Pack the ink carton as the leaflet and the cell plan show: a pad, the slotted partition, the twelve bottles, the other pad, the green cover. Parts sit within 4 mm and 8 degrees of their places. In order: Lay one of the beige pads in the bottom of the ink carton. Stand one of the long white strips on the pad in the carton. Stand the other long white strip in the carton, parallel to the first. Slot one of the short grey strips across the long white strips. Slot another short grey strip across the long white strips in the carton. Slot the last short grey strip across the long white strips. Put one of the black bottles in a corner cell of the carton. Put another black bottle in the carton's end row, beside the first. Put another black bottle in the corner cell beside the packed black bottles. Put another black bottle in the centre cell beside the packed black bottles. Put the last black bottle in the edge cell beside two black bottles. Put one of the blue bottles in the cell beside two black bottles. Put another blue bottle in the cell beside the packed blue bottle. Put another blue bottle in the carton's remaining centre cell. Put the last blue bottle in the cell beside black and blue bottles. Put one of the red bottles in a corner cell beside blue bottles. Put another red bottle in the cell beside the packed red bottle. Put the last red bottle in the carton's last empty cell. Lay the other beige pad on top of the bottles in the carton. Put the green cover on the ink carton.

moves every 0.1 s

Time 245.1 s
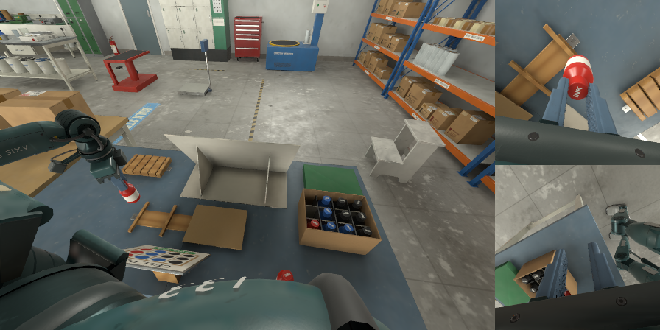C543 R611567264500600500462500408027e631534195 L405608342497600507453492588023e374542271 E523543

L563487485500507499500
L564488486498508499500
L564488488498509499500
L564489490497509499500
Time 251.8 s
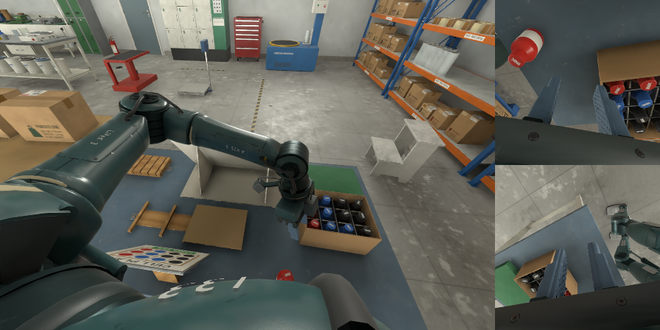C543 R611567264500600500462500408027e631534195 L532611306522596483560500580042e450546333 E523543

L462498451490527488500
L470499461491521491500
L479499472493515495500
L490500486496508498500
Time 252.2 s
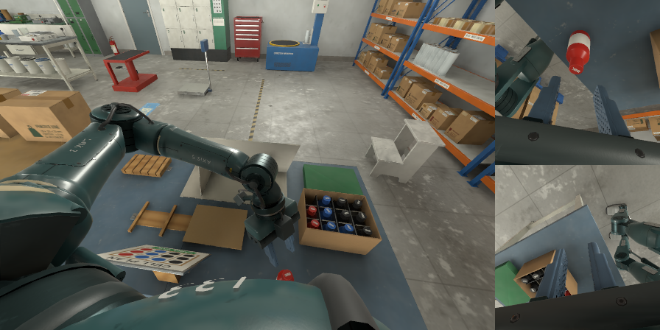C543 R611567264500600500462500408027e631534195 L520611291526590466580500560042e435550331 E523543

L497500496498503499500
hold
hold
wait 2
L500501499
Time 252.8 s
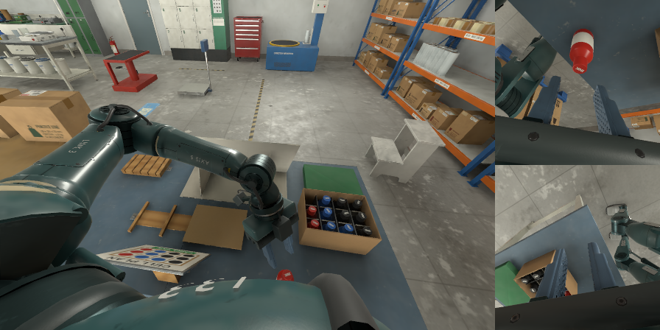C543 R611567264500600500462500408027e631534195 L520611291526590465581500559042e434551330 E523543

hold
hold
hold
L505510496
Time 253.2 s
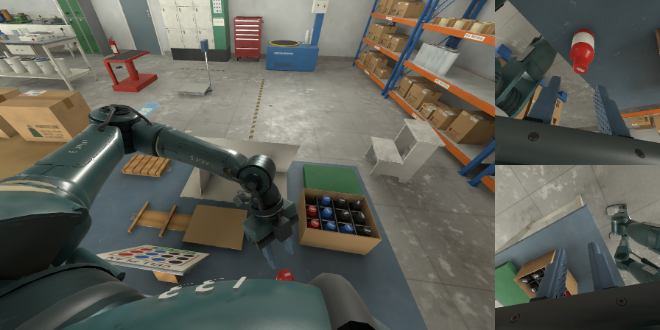C543 R611567264500600500462500408027e631534195 L520611291526590465581500559042e434551330 E523543

L509521492
L509526491
L507525493
L505522495e510509499
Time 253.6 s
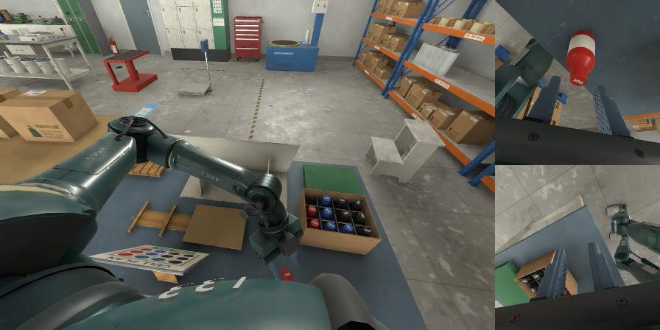C543 R611567264500600500462500408027e631534195 L524622287526590465581500559042e440557330 E523543

L503519496
L502511498
hold
hold
